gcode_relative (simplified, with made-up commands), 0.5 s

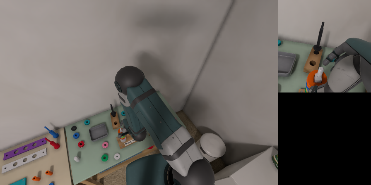R 402 235 193, 1 45 -89, 100 -2 0, 36, tips 15 12 124, 15 81 125, 7 44 74. Base. Camera 15 164 1055, 62 -8 -78, -12 -99 0

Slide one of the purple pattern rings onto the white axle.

G91 G1 X74.2 Y-57.9 Z22.7 A-8.6 B6.4 C-5.6 S62.6
M100 (thumb) -0.1 -17.8 -0.1
M100 (index) 0.3 18.3 0.0
